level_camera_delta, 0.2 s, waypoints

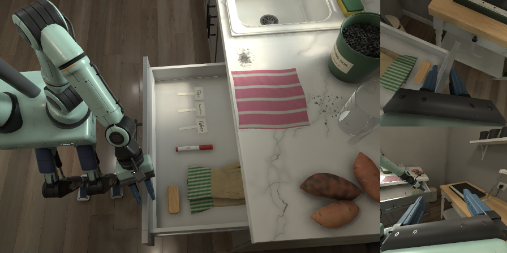R -678 566 179, 90 15 -40, -36 -25 -90, 94. L -154 841 179, 18 80 -57, -95 0 -30, 31. Camera 1751, -3 90 43, 100 3 0

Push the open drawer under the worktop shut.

R500500500 L452520487501485501497
